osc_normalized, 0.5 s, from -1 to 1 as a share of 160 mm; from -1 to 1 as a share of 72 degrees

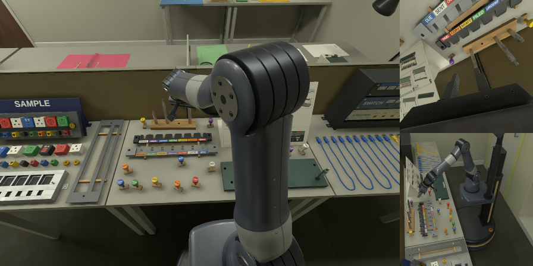R 579 163 216, 49 -13 -86, 26 97 0, 38. Head -3 50. Camera 18 150 717, 64 -3 -77, -5 -100 0

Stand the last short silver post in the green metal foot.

[0.384, 0.727, 0.012, 0.006, 0.007, -0.021, 0.31, 0.000, 0.000]
